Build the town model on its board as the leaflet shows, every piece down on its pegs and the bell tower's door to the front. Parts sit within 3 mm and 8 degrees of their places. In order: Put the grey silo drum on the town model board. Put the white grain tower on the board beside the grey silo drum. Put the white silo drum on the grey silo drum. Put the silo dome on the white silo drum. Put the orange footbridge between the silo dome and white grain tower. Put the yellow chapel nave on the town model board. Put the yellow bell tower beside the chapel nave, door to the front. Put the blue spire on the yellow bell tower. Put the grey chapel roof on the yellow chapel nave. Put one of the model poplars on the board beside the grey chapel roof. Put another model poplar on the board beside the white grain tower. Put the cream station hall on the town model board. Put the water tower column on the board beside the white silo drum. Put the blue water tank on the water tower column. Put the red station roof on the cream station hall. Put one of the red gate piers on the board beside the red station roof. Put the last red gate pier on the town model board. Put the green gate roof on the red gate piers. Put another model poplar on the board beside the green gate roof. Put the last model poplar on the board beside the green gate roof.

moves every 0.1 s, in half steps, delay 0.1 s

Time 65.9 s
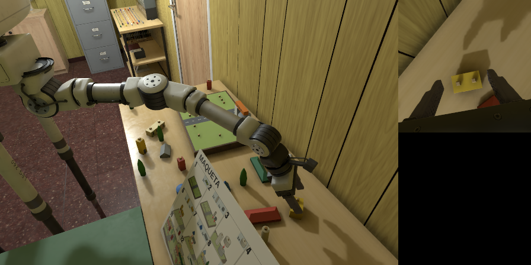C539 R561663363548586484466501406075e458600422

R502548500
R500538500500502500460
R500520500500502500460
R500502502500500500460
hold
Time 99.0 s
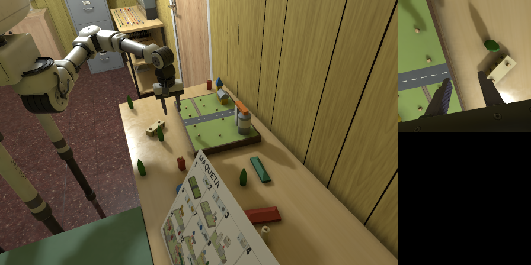C539 R456650464501600501404502473045e380584515

R447522457
R475522475
hold
R498504498
hold
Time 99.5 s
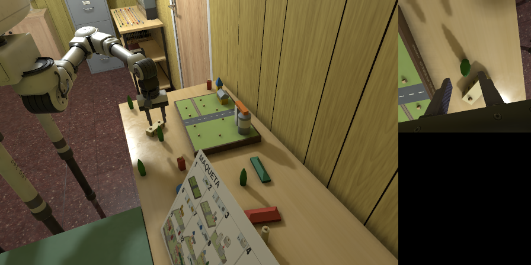C539 R446654456501600500404501473045e378585515

hold
R500518500
R498540500498500502500
R498564500
R500576500
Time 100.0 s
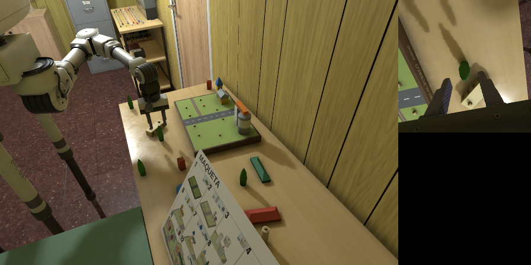C539 R446660456500600499404500473045e379587515

R500570500
R500554500500500500460
R500528500500500500460
R500510498500500500460
hold
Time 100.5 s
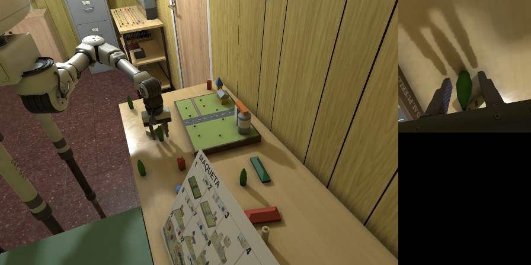C539 R446673456500600499404500473045e381595516

R500500500500500498460
hold
R500496500500500500500
R502480502
R506464506
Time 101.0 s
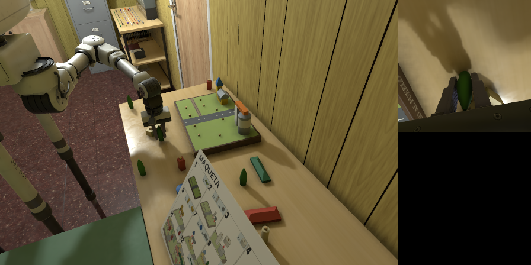C539 R446673456500600499404500473023e381595516

R527454518e502482498
R554454535e514488497
R583462551
R600474562
R608484566
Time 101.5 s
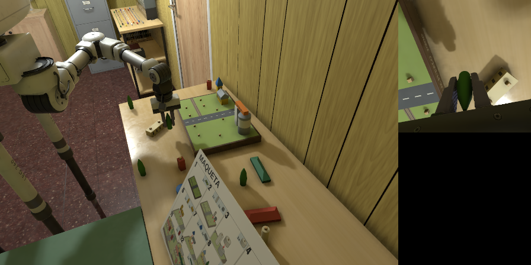C539 R459662464500600499404500473023e383591515

R610488568502498498500
R610488568
R610488570
R612488570
R610490568
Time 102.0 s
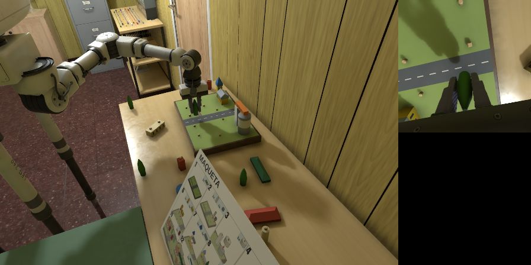C539 R489658484500600499404500472023e403592509

R598492561
R581496551
R556508535
R531520518
R510520507
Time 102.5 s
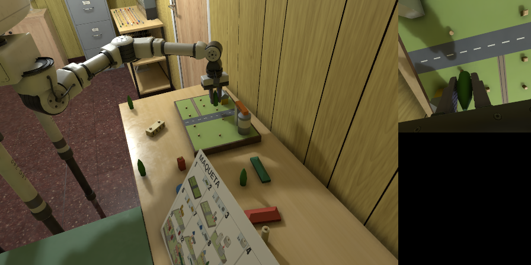C539 R507658494501600500404501472023e416593502

hold
hold
hold
R502506500
R502512498498500502500
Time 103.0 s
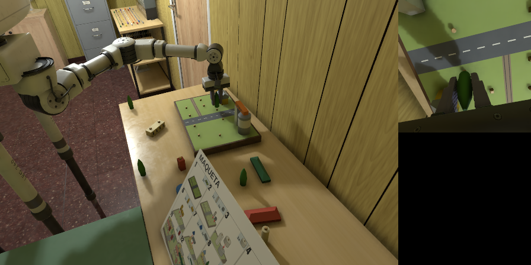C539 R508660495501600500404501472023e417595502

R500516498
R500514498
R500512498
R500512500
R500512500
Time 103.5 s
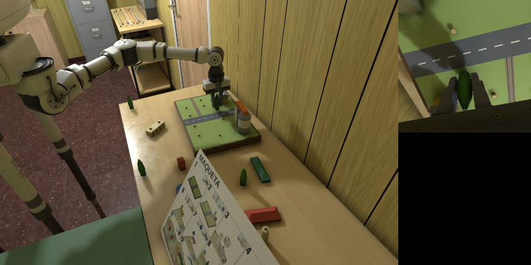C539 R508663495500600499404500472023e418597502

R500516500
hold
hold
R500502500500500500516
hold
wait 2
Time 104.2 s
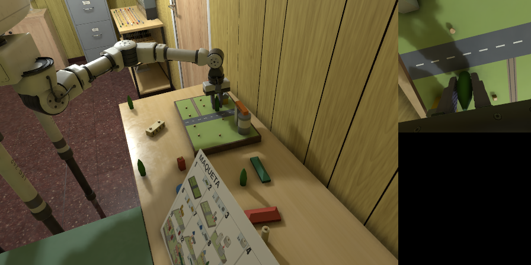C539 R508665495500600499404500472023e418598502

hold
hold
R500496500
R500478500
R500454496
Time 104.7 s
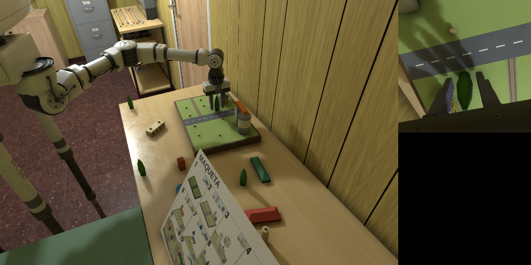C539 R508665495500600499404500472039e418598502

R503428484
R506416462500500500506
R512426425
R518446391
R521470369
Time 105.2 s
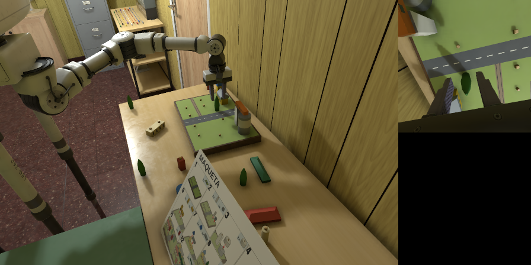C539 R509647484501600499404500472045e419589500

R522484363
R522496361500500500500
R522502361
R520504361
R520502361
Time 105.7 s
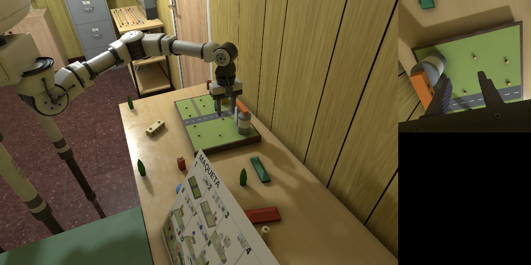C539 R515645448500600500404500472045e432586489

R522500361
R522502361500502498500
R522504361
R522508363
R521518371500500500500
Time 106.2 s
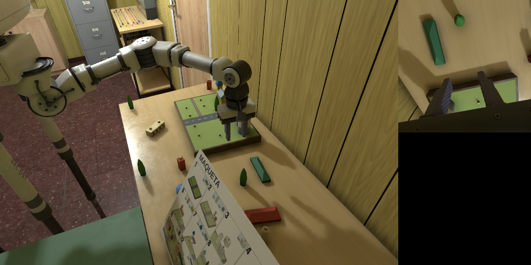C539 R521645409501600500404501473045e449586464

R517530385
R512540421
R508540457
R503528488
hold
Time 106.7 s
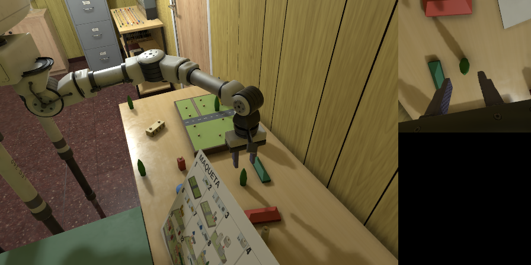C539 R524653391500600500404500473045e455591449

hold
hold
hold
R500518500
R500540500
R500566500
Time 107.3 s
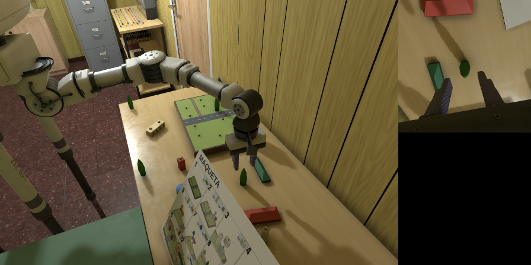C539 R524656391501600500404501473045e455592449

R500578500
R500570500
R500552498500500498460
R500528500500500498460
R500510500500500500460
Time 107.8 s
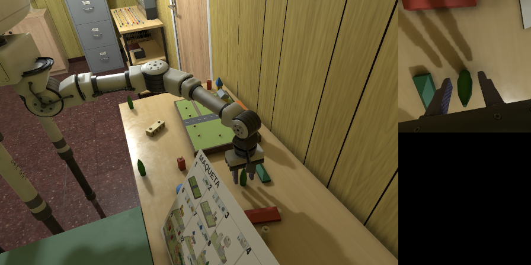C539 R524673391501600500404501473045e455601449

hold
R500500500
R500500502500500500469
hold
R500500500
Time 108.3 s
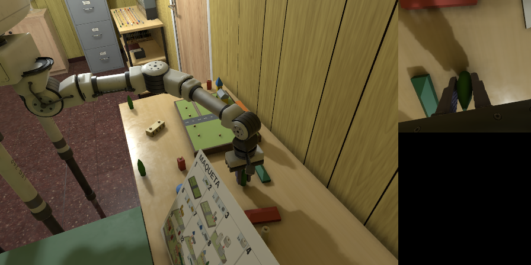C539 R524673391501600500404501473022e456601449

R500496500
R498480500
R496462506
R482454531
R467456558
R455464591e462480598
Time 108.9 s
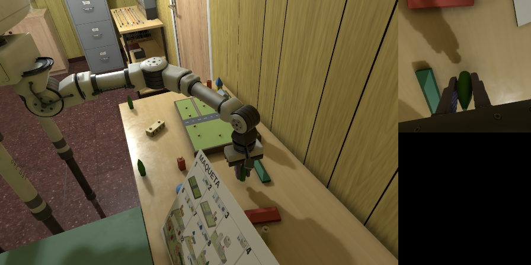C539 R522666395501600500404501473022e453595457

R450476609
R453486621
R459488625
R469490628500498502500
R477490629
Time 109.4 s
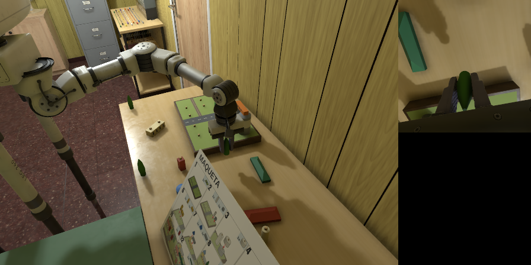C539 R511660421502600500404501473022e442593478

R489490631
R497490630
R507490632
R515490627
R521492617
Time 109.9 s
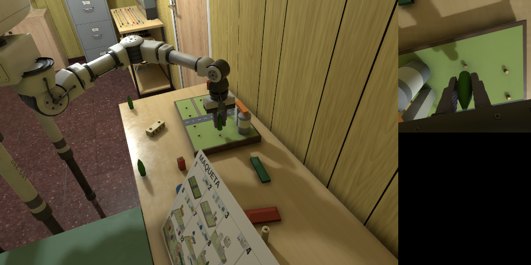C539 R509658454501600499404501473022e428591494

R522498597
R518512565
R510520533
R505518512
hold
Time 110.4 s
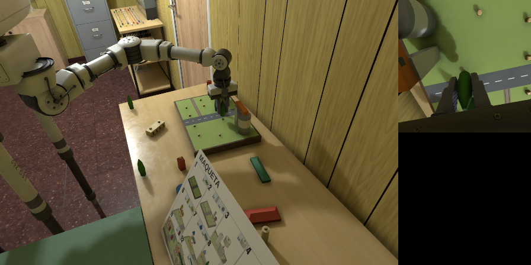C539 R513659475501600500404501472022e425593496

hold
hold
R500506498
R500512496498500500500
R500514496
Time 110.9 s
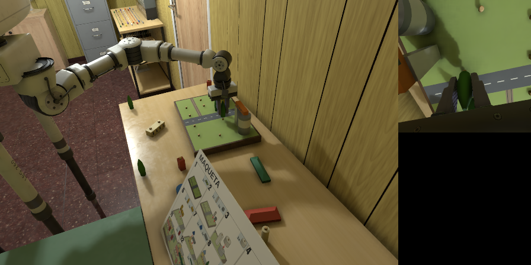C539 R513660476501600500404501472022e425594496

R500512500
R500512500
R500512500
R500514500
R500514500
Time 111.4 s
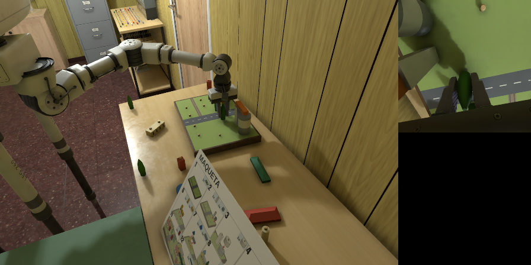C539 R513664476501600499404501472022e425596496

hold
hold
R500504500500500500516
hold
hold
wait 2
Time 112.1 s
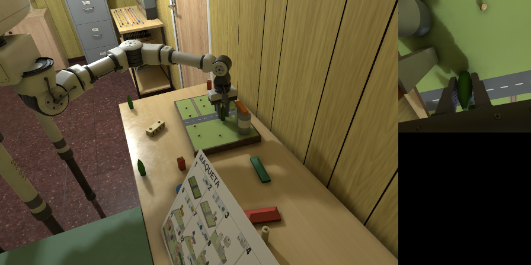C539 R513665476501600499404501472031e425596496

hold
R500494500
R500478500
R500454500
R500422500
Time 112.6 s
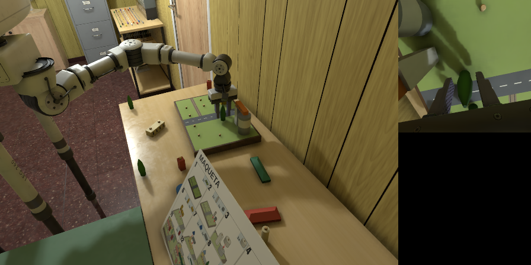C539 R513661476501600499404501472038e425594496

R496400500
R476408499500508500500
R450434499500516500515
R414470499500526500500
R386498498500534500500
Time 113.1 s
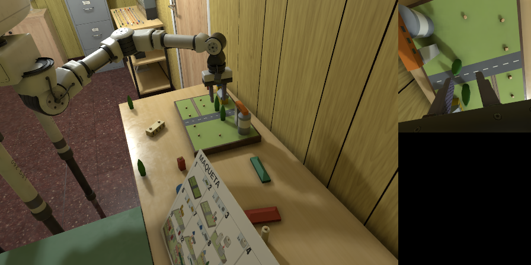C539 R504642475502600500402502483039e416584501

R370524497500542502500
R368534497500546502500
R368542495500548502500
R368544496498550502500
R368544496498550502500e386530531
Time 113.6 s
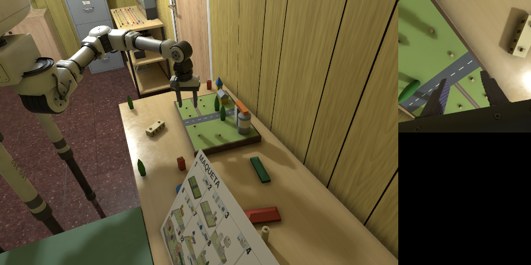C539 R473649474501600500402501518053e394585512

R368544496500546502500
R372546495500542500500
R384546497500534500500
R416544497498524502500
R450538497500514502500
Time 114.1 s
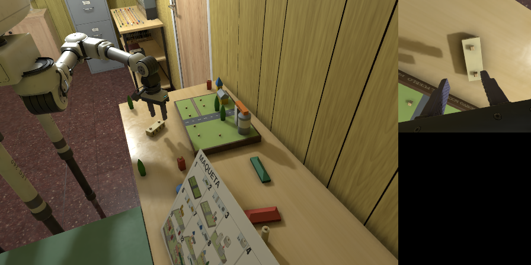C539 R442661473501600500415501552053e365591516

R480524497
R494508498
hold
hold
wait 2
R500520502498500500500
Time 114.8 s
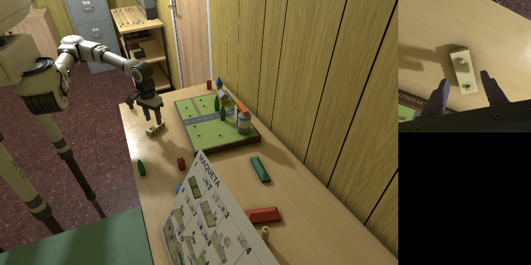C539 R438665473501600500417501555053e359593516

R500540502
R500552502
R500546500500500500460
R500530500500500500460
R498512500500500500460
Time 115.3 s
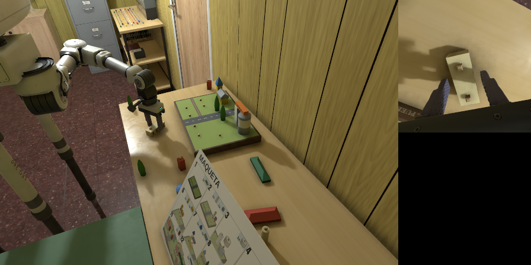C539 R438674473501600499417501555053e360598517

hold
hold
R500498500500500500460
hold
hold
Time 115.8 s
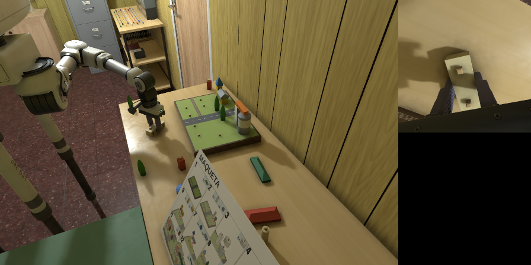C539 R437675473501600499417501555033e360598516

R500496500
R500478500
R504456504500498500500
R523438519500488500500
R548436535500476500500e522478501
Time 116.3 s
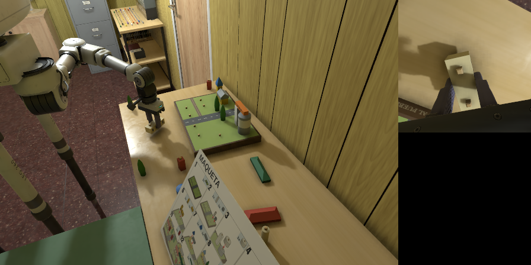C539 R439667475501600499415501553033e360594516

R579450558500462500500
R602468572500450500500
R613484582502444500500
R615492584502440500500
R615496586502440500500
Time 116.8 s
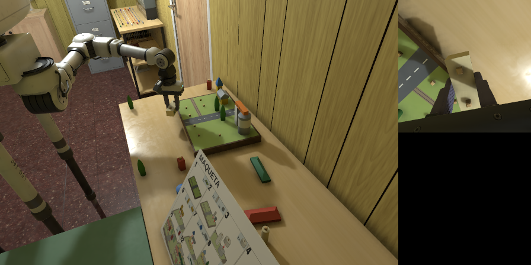C539 R464659493500600499401500512033e377592516

R615496584502442498500
R607498578502452498500
R594502569502462498500
R565514548502476500500
R536524528502488500500
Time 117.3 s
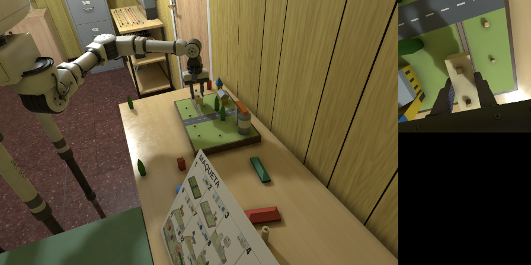C539 R487658510500600499403500475033e396593512

R515518511
R504508504
hold
hold
R500508500500500498500
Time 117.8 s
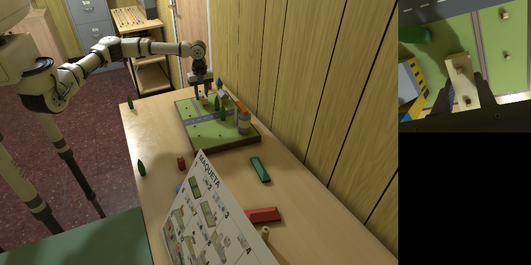C539 R490661512501600500404501472033e400595511

R500514500
R498516500
R500512500
R500512500
R500512500
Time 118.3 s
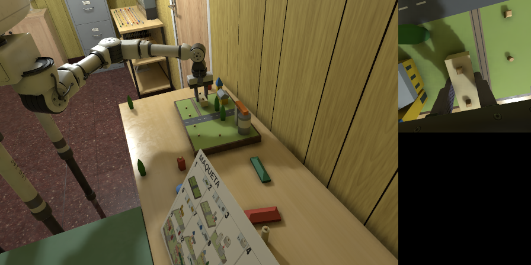C539 R490665512501600500404501472033e400597511

R500512500
R500512500
hold
hold
R500504500500500500515
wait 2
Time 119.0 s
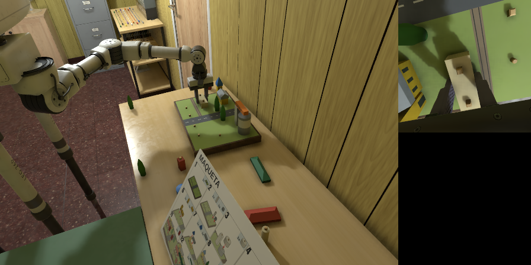C539 R490667512502600500404501472033e400598511

hold
hold
hold
R498496500
R500482500
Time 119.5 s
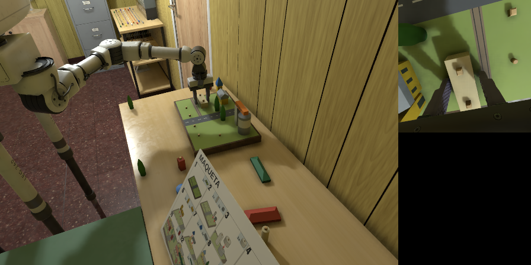C539 R490667512502600500404501472048e400598511

R500460500
R500426500
R500398502
R500384502
R500388500
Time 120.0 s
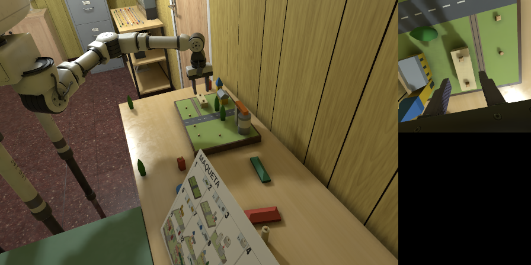C539 R490647512502600500404502472048e399588510

R500412498
R500440500
R500470500
hold
hold
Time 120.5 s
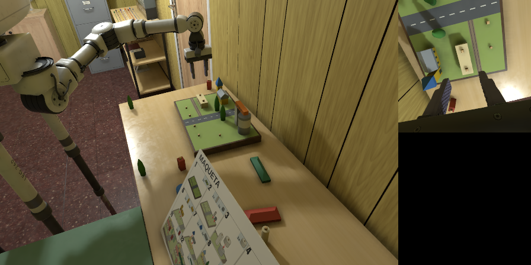C539 R490633512502600500404502472048e399581509

hold
B504501500
B516504500
B531507501
B543509501
B546509501
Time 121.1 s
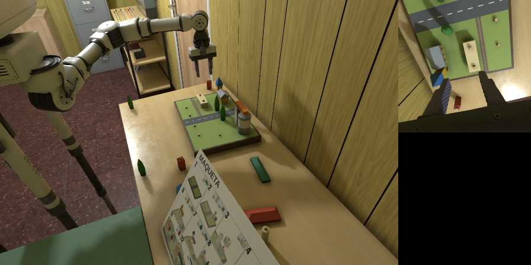C539 R500634517502600500404502472048e409581513

B539508501
B524505501
hold
hold
hold
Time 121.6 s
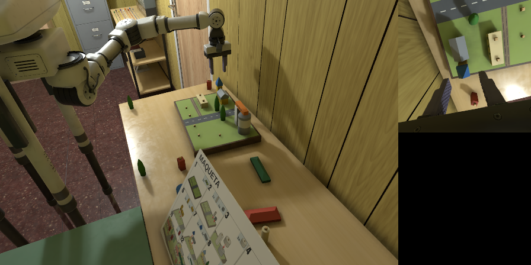C539 R511634521501600500404501472048e420581517

hold
hold
hold
hold
E507495
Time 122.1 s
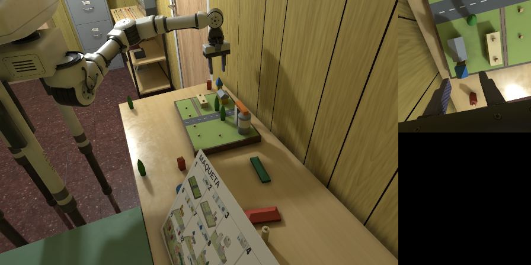C539 R510633521502600500404502472048e420581517

E524482
E540469
E543467
hold
hold
